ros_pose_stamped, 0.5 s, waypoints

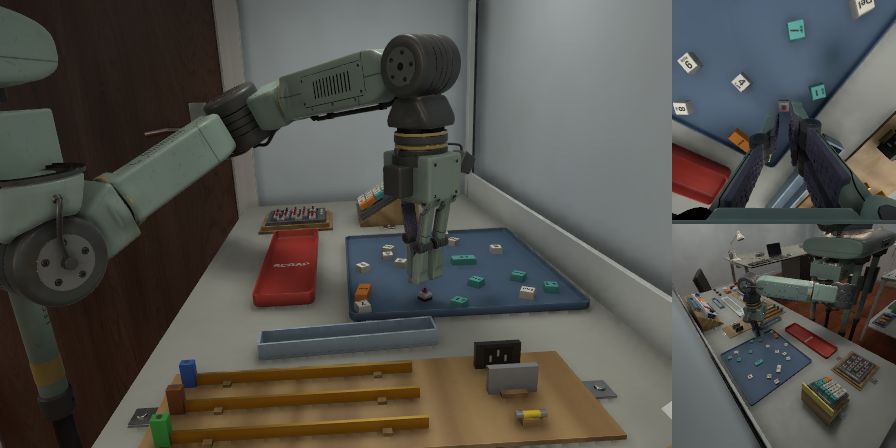R 699 -18 55, 0 1 -100, 48 -88 -1, 11. Base. Camera 561 -579 288, 5 96 -29, 100 -7 -6
pose: {position: {x: 0.6986, y: -0.0184, z: 0.0547}, orientation: {x: -0.969, y: -0.249, z: 0.001, w: 0.003}}
gripper: {position: 0.0110}
base: {forward: 0.0000, left: 0.0000, turn_left: 0.000}

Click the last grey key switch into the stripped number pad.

pose: {position: {x: 0.6992, y: -0.0194, z: 0.0466}, orientation: {x: -0.970, y: -0.242, z: -0.004, w: 0.000}}
base: {forward: -0.0002, left: 0.0000, turn_left: 0.000}
